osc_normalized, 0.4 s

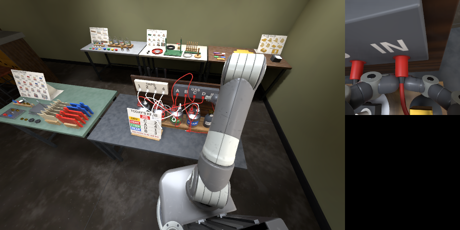R 651 -322 1045, 67 -3 -74, -40 -86 -32, 3, tips 0 -16 156, 30 99 175, 0 10 159, -30 105 172. Base. Camera 13 143 1729, 62 -12 -77, -19 -98 0

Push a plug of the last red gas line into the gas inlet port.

[-0.056, 0.017, 0.008, 0.000, 0.000, 0.000, 1.00, 0.000, 0.009, 0.000, 0.000, -0.018, 0.005, 0.000, -0.009, -0.005, 0.000, 0.000, 0.000, 0.004, 0.000, 0.000]
